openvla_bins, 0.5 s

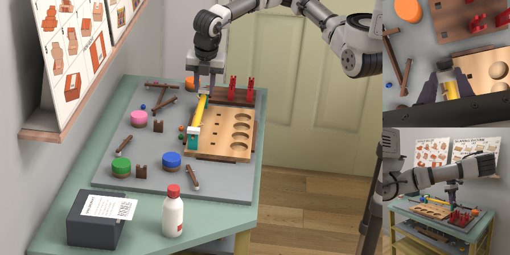R 39 -117 1920, -3 77 63, 99 11 -9, 34. Base. Camera 953, 4 -86 -50

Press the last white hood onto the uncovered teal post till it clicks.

129 117 121 129 128 128 112 128 128 128
